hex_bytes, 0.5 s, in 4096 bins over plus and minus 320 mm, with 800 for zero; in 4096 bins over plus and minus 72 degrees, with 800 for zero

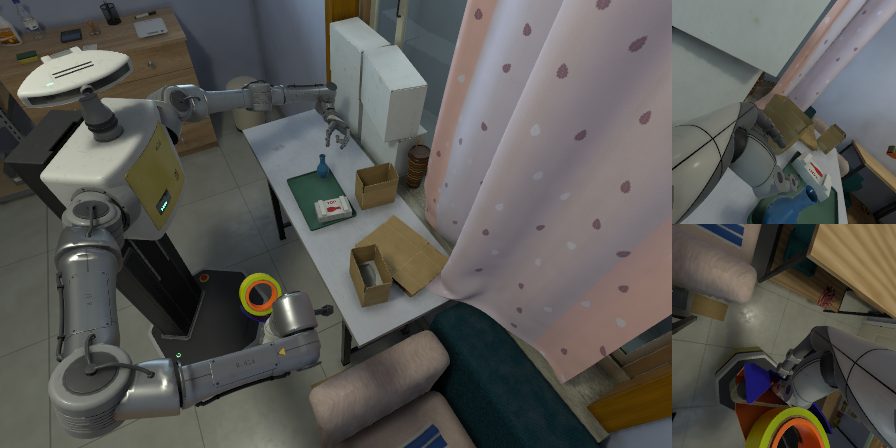R -155 879 368, -32 64 70, -20 68 -71, 0, tips 17 43 133, 25 56 135, 6 57 135, -11 55 131. L -5 993 1193, -27 29 -92, -96 0 28, 27, tips 14 -21 134, 16 -81 135, 7 -47 81, -11 -43 72. Base. Camera 1881, 0 79 61, 100 0 0

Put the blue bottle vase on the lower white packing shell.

800800800800800800FFF8008008008008008008008008008008008007398DB917800800800BCE800800800800800800800800800800800800800800800
